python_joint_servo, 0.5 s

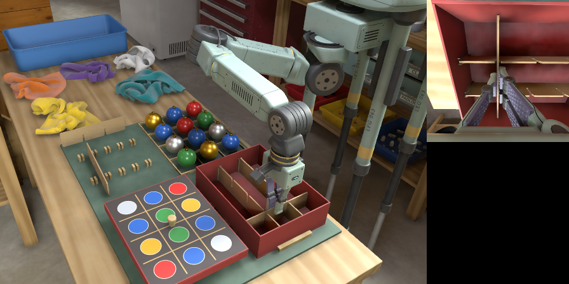R joints 24 106 -88 118 -74 84 93, 565 253 64, -1 -1 -100, 2 -100 1, 2. Torso joints 577. Base. Camera 1076 776 751, -43 -69 -58, -86 52 2
arm.servo_j([0.412, 1.858, -1.539, 2.058, -1.296, 1.470, 1.617])
arm.gripper.move(0.002)
torso.move(0.577)
base.move(0.000, 0.000, 0.000)

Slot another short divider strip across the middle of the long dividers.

arm.servo_j([0.416, 1.868, -1.524, 2.057, -1.283, 1.477, 1.622])
arm.gripper.move(0.016)
